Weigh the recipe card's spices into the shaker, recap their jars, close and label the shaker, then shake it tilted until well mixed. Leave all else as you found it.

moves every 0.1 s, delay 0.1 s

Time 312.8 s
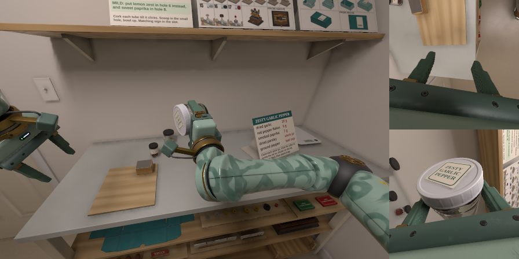C528 R501540350475485596504401486084e586559307 L420561320506595531482531407065e372532251

hold
hold
hold
hold
R500516498
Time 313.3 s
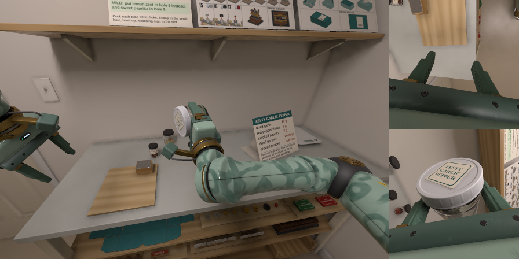C528 R501541350475486596504401486084e586559307 L420561320506595531482531407065e372532251

R500522498501500498500
R500474501504502485500e499475505
R500430501508505472500e497438510
R499496498509505468500e500475503
R500578497508504471500e503526496
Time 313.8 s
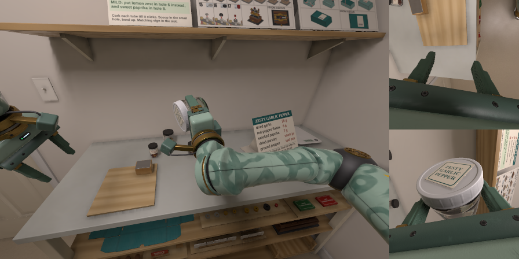C528 R501530351475484596477405478084e586549308 L420561320506595531482531407065e372532251

R502525500506503479500e502501500
R501429501504502486500e499449503
R498477497e499482501
R498569494499500501500e499542497
R501524501497499511500e499521500
